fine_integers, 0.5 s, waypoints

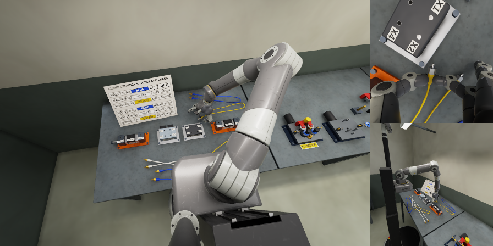R 530 -40 31, -7 14 -99, 83 56 2, 6, tips 0 -18 157, 30 101 174, 0 12 159, -30 111 167. Base. Head -7 62. Camera 4 148 980, 47 -6 -88, -13 -99 0
53011,-3986,3135,-14183,-26603,-1349,635,0,-1767,15664,3034,10147,17387,0,1198,15897,-3034,11110,16747,0,0,0,-1275,10820

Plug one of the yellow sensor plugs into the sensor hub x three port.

55763,-3235,11620,-20320,-24243,574,0,0,-655,15041,3034,10095,17415,0,-606,14910,-3034,9697,17522,0,0,-3,-1302,10812
